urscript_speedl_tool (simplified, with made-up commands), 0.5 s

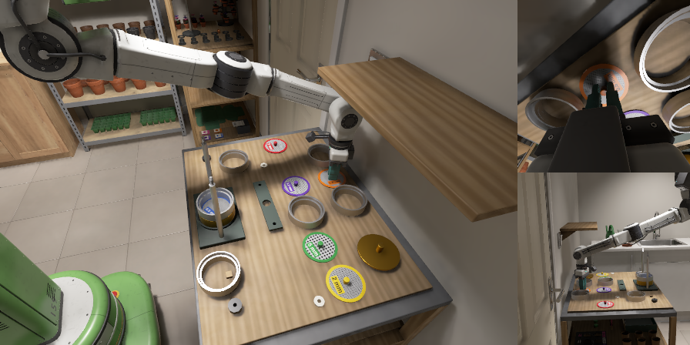R 233 626 675, 0 100 0, -15 0 -99, 14. Base. Camera 658, -1 67 74, 100 2 0

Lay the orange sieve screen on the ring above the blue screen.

speedl(in_tool([-0.018, 0.014, -0.030, 0.00, 0.00, -0.02]), a=5)
rq_move(254)
set_base([0.000, 0.000, 0.000])
